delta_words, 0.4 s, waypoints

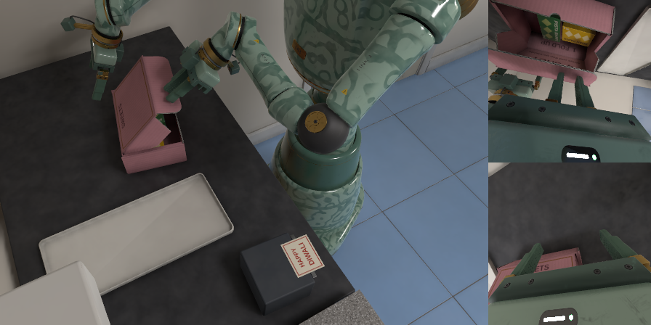R -375 752 808, -42 90 -11, -26 0 96, 110. L -165 698 708, -74 64 -19, 27 2 -96, 22. Base. Camera 880, 0 81 59, 100 0 0

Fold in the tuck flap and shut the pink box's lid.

R right 14 down 31 near 67 tipaway 1 tipright 2 L left 1 down 1 near 1 tipaway 0 B500500500
